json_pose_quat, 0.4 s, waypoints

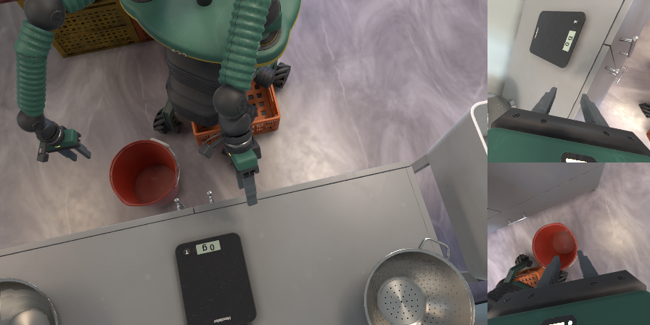R 595 -222 546, 3 19 -98, 53 -83 -14, 40. L 531 378 879, 45 36 -82, -54 -62 -57, 56. Camera 718 469 1857, -25 -13 -96, -43 90 -1
{"right": {"position": [0.595, -0.222, 0.546], "rotation": [0.086, -0.956, -0.276, -0.040], "gripper": 0.040}, "left": {"position": [0.531, 0.378, 0.879], "rotation": [0.259, -0.888, 0.347, -0.153], "gripper": 0.056}}

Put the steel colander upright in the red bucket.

{"right": {"position": [0.595, -0.222, 0.547]}, "left": {"position": [0.553, 0.520, 0.923], "rotation": [0.303, -0.902, 0.272, -0.144]}}
